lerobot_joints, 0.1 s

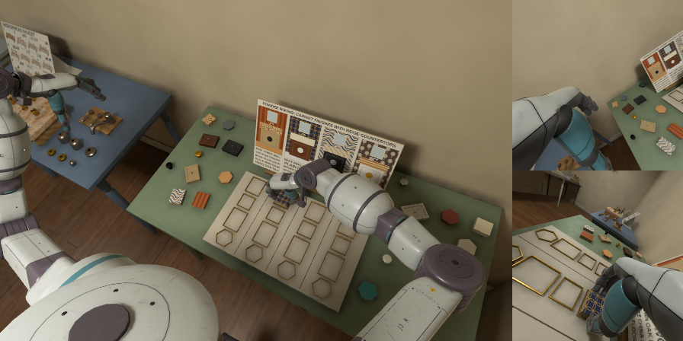R joints 90 27 -96 93 93 -44 -31, 626 105 49, -1 0 -100, 0 100 0, 50, tips 22 23 153, 33 93 155, 9 93 154. L joints 12 68 55 109 78 -106 1, 439 673 484, 0 0 -100, -100 0 0, 119, tips 21 14 152, 34 -129 154, 9 -130 154. Torso joints 521. Base. Camera 160 -197 1143, 41 35 -84, 49 -86 -13
{"right_j1.pos": 90.0, "right_j2.pos": 27.0, "right_j3.pos": -96.5, "right_j4.pos": 93.1, "right_j5.pos": 92.8, "right_j6.pos": -43.6, "right_j7.pos": -30.7, "right_grip.pos": 42, "right_thumb_x.pos": 21.6, "right_thumb_y.pos": 22.7, "right_thumb_z.pos": 153.3, "right_index_x.pos": 33.4, "right_index_y.pos": 92.9, "right_index_z.pos": 154.6, "right_middle_x.pos": 9.1, "right_middle_y.pos": 93.1, "right_middle_z.pos": 154.1, "left_j1.pos": 12.5, "left_j2.pos": 67.9, "left_j3.pos": 55.0, "left_j4.pos": 109.4, "left_j5.pos": 77.6, "left_j6.pos": -105.8, "left_j7.pos": 0.8, "left_grip.pos": 100, "left_thumb_x.pos": 21.4, "left_thumb_y.pos": 13.7, "left_thumb_z.pos": 151.9, "left_index_x.pos": 33.9, "left_index_y.pos": -129.4, "left_index_z.pos": 153.7, "left_middle_x.pos": 8.9, "left_middle_y.pos": -130.1, "left_middle_z.pos": 154.5, "t1.pos": 521.1, "forward.pos": 0.0, "left.pos": 0.0, "turn_left.pos": 0.0}

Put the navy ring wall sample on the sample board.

{"right_j1.pos": 89.6, "right_j2.pos": 26.9, "right_j3.pos": -96.5, "right_j4.pos": 92.7, "right_j5.pos": 92.6, "right_j6.pos": -43.4, "right_j7.pos": -31.0, "right_grip.pos": 29, "right_thumb_x.pos": 24.4, "right_thumb_y.pos": 51.7, "right_thumb_z.pos": 146.3, "right_index_x.pos": 32.0, "right_index_y.pos": 78.0, "right_index_z.pos": 151.6, "right_middle_x.pos": 8.5, "right_middle_y.pos": 78.8, "right_middle_z.pos": 150.2, "left_j1.pos": 12.5, "left_j2.pos": 67.9, "left_j3.pos": 55.0, "left_j4.pos": 109.4, "left_j5.pos": 77.6, "left_j6.pos": -105.7, "left_j7.pos": 0.8, "left_grip.pos": 100, "left_thumb_x.pos": 21.4, "left_thumb_y.pos": 13.6, "left_thumb_z.pos": 151.9, "left_index_x.pos": 33.1, "left_index_y.pos": -129.5, "left_index_z.pos": 153.6, "left_middle_x.pos": 9.0, "left_middle_y.pos": -130.1, "left_middle_z.pos": 154.5, "t1.pos": 521.2, "forward.pos": -0.2, "left.pos": 0.0, "turn_left.pos": 0.0}
